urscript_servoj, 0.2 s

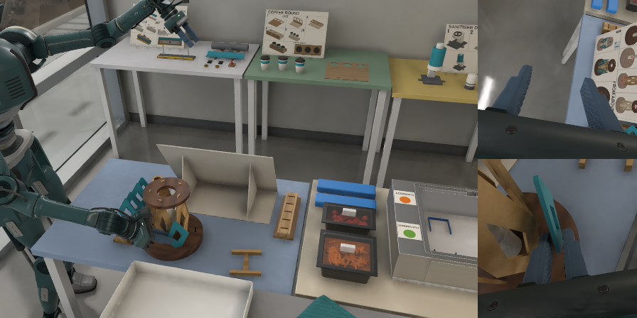R joints 32 39 -30 50 -90 32 -53, 634 -400 85, 74 28 -61, 35 -94 0, 14. L joints 88 26 -44 55 -123 84 3, 710 251 513, 62 -17 -77, -26 -97 1, 58. Torso joints 493. Base. Camera 852 -1398 1055, 1 83 -56, 100 -3 -2
servoj([0.5622, 0.6727, -0.5294, 0.8793, -1.5692, 0.5519, -0.9306]) # right
rq_move(222) # right
servoj([1.5369, 0.4544, -0.7765, 0.9648, -2.1466, 1.4678, 0.0573]) # left
rq_move(121) # left
set_torso([0.493])
set_base([0.000, 0.000, 0.0000])

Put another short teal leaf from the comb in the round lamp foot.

servoj([0.5412, 0.7041, -0.5337, 0.9308, -1.5795, 0.5494, -0.8891]) # right
rq_move(221) # right
servoj([1.5369, 0.4547, -0.7764, 0.9663, -2.1467, 1.4682, 0.0582]) # left
set_base([0.000, 0.000, -0.0002])
